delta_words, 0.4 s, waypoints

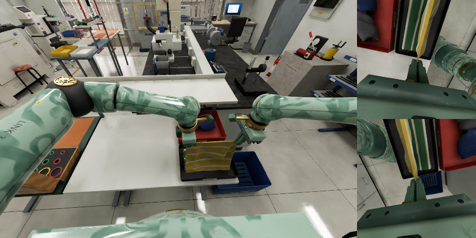R 267 462 281, -11 99 -1, -5 1 100, 3. L 45 462 270, 10 100 0, 5 0 -100, 3. Base. Head -3 48. Camera 686, 0 74 67, 100 0 0

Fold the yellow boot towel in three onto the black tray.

R down 2 away 4 tipright 1 open 3 L left 1 down 2 away 4 open 3 B500500500 E499500
